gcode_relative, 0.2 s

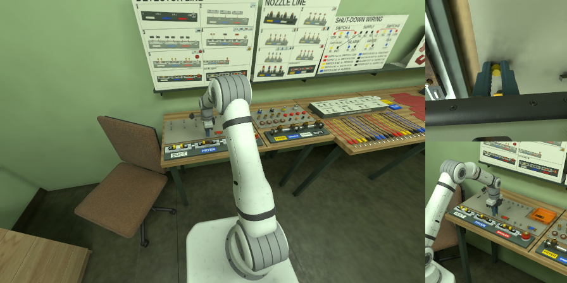R 668 69 8, 0 0 -100, 100 5 0, 13. Camera 3 138 627, 69 -11 -72, -15 -99 0

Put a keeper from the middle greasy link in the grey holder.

G91 G1 X0.4 Y-0.2 Z-1.1 A0.0 B0.0 C0.0 S27.9
